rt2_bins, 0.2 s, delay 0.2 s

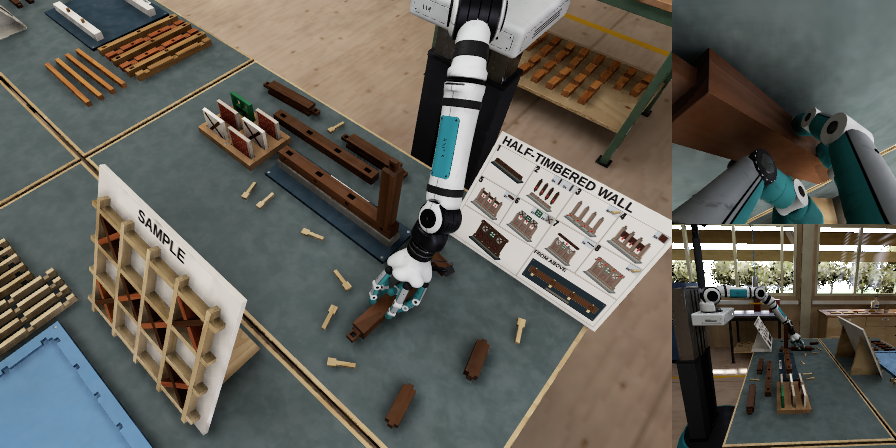R 732 322 29, 47 -4 -88, 88 -8 47, 55, tips 0 28 100, 22 -6 150, 24 30 154, -25 32 155, -21 -6 150. Base. Camera 1174 564 1007, -43 -41 -81, -68 73 -1

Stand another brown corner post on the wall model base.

0 128 128 157 128 128 128 192 128 128 128 128 128 128 128 128 128 128 128 128 128 128 128 128 128 128
